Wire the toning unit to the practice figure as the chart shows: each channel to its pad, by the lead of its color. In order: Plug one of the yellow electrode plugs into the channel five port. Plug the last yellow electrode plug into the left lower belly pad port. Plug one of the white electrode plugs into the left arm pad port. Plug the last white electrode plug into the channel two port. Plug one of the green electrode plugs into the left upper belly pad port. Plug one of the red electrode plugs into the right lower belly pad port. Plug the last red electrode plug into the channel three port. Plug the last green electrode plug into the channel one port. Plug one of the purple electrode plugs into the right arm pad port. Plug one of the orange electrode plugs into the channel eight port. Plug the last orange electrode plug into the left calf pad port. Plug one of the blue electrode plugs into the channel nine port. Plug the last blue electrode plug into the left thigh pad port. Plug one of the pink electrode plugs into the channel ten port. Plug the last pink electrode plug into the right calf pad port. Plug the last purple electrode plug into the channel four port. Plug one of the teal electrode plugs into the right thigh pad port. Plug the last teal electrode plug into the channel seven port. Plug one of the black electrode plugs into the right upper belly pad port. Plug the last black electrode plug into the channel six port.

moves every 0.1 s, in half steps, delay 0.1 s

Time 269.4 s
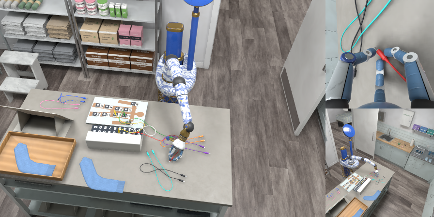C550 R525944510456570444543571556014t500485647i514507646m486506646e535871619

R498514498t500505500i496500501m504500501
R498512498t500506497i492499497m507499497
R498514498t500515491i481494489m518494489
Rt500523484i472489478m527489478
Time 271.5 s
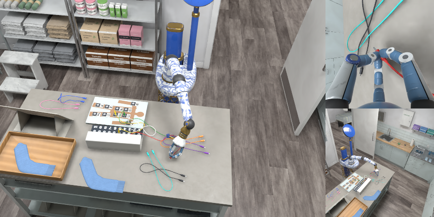C550 R525932511456571444543571556001t500495643i510501644m490502644e534860622

R505396536496500504500
R506398544494500504500
R506400552493498507500e497412556
R505402556491498509500
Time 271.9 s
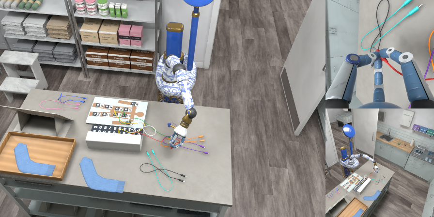C550 R526909520455566440540575553001t500495643i510501644m490502644e534840633

R505404556491498509500
R507404556491496509500
R504402554489496509500
R504400550487498511500
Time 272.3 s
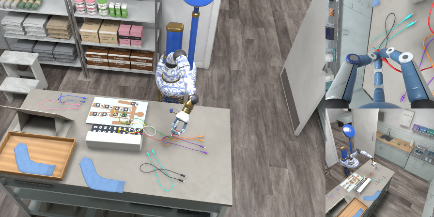C550 R527887532453558433533582548001t500495643i510501644m490502644e534824649

R504398544485498511500
R501396540485496511500
R499394536483496511500
R501394532483496511500
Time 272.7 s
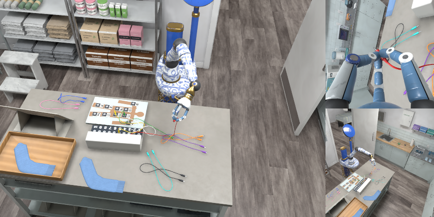C550 R528864542451545426525589538001t500495643i510501644m490502644e533814664

R500394526483496511500
R498402522483496511500
R499440514489498507500
R500480504
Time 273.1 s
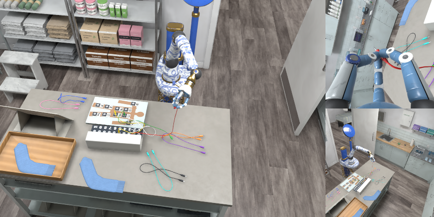C550 R528842547450532419516595527001t500495643i510501644m490502644e531810673

R500498498498500502500
hold
hold
hold
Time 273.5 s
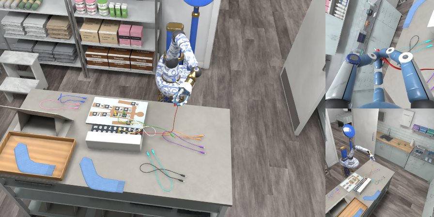C550 R528841548450530419515595526001t500495643i510501644m490502644e531810673

hold
hold
hold
hold
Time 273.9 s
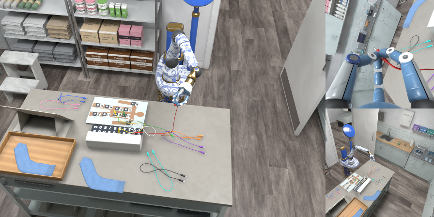C550 R528841547450530419515595526001t500495643i510501644m490502644e531810673

hold
R500500500
hold
hold
